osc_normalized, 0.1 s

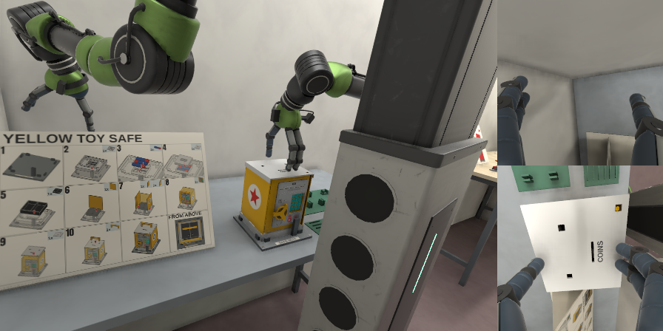R 207 -61 215, 0 0 -100, -99 17 0, 93, tips 0 -56 146, 12 53 147, -12 54 147. L 615 392 261, 52 16 -84, -33 -86 -38, 126, tips 0 75 145, 12 -74 147, -12 -74 147. Base. Camera -242 437 410, 72 -62 -32, -62 -78 11

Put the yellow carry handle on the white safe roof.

[0.000, 0.000, 0.000, 0.000, 0.000, 0.000, 0.57, 0.000, 0.073, -0.026, 0.000, -0.054, -0.015, 0.000, -0.056, -0.015, 0.000, 0.000, 0.000, 0.000, 0.000, 0.000, -1.00, 0.000, 0.000, 0.000, 0.000, 0.000, 0.000, 0.000, 0.000, 0.000, 0.000, 0.000, 0.000]
